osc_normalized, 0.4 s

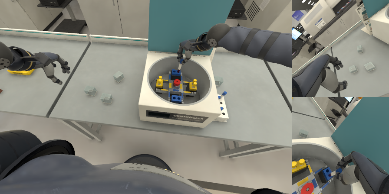R 634 -63 229, 2 3 -100, 82 57 3, 7, tips 14 35 124, 24 56 126, 6 58 125, -10 43 56, -22 42 51. L 380 420 279, 0 0 -100, -99 -15 0, 44, tips 15 -17 124, 24 -76 126, 7 -76 125, -10 -40 66, -21 -39 59. Base. Camera 117 15 666, 51 11 -85, 21 -98 0

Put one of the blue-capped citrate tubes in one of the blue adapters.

[0.002, 0.001, -0.057, 0.000, 0.000, 0.000, 1.00, 0.000, 0.000, 0.000, 0.000, 0.000, 0.000, 0.000, 0.000, 0.000, 0.000, 0.000, 0.000, 0.000, 0.000, 0.000, 0.000, 0.000, 0.000, 0.000, 0.000, 0.000, 0.10, 0.000, 0.000, 0.000, 0.000, 0.000, 0.000, 0.000, 0.000, 0.000, 0.000, 0.000, 0.000, 0.000, 0.000, 0.000, 0.000, 0.000, 0.000]
